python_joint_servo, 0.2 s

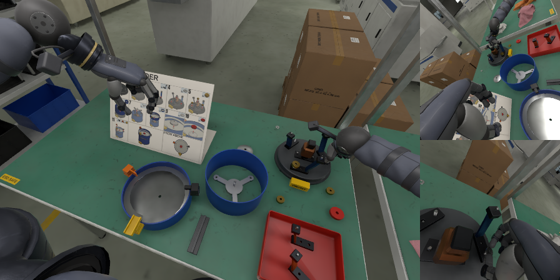R joints 71 36 -88 80 40 -67 79, 662 -228 878, 0 0 -100, 93 -38 0, 5, tips 18 32 107, 18 59 108, 6 45 64, -10 42 57, -22 41 52. L joints 70 86 -51 116 113 -74 -25, 422 327 1132, 0 0 -100, -57 82 0, 36, tips 15 -21 124, 24 -72 125, 7 -72 125, -10 -40 66, -21 -39 60. Torso joints 730. Base. Head 20 48. Camera 124 27 1440, 63 23 -74, 34 -94 0
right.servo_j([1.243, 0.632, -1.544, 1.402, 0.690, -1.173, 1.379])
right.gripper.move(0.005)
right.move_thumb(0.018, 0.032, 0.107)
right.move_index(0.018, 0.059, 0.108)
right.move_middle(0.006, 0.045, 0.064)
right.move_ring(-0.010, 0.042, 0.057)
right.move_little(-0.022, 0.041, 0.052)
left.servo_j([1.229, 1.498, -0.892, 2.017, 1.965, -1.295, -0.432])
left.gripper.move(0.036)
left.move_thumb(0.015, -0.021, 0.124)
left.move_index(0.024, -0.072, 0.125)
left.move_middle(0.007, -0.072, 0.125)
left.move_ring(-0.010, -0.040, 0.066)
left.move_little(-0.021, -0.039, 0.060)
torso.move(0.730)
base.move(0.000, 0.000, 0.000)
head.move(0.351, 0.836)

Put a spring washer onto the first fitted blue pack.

right.servo_j([1.238, 0.629, -1.545, 1.398, 0.686, -1.168, 1.382])
right.gripper.move(0.000)
right.move_thumb(0.018, 0.037, 0.105)
right.move_index(0.018, 0.054, 0.106)
right.move_little(-0.021, 0.041, 0.052)
left.gripper.move(0.037)
left.move_thumb(0.015, -0.020, 0.125)
left.move_middle(0.007, -0.072, 0.126)
